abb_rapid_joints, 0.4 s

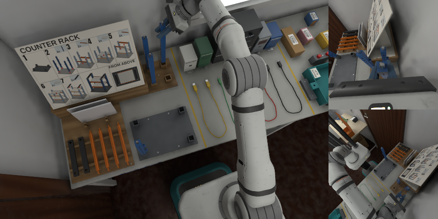R joints 8 52 57 47 79 75, 771 56 1093, 7 71 -70, 99 -10 -1, 20. Torso joints 553. Camera 206 235 1894, 30 -10 -95, -35 -94 -1
MoveAbsJ [8.4,52.5,56.9,46.7,78.6,74.5], vmax, fine, tool0;
g_MoveTo 19.6;
Set_torso [552.7];

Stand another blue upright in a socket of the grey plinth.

MoveAbsJ [8.8,41.3,76.1,53.1,67.6,79.2], vmax, fine, tool0;
g_MoveTo 0.0;
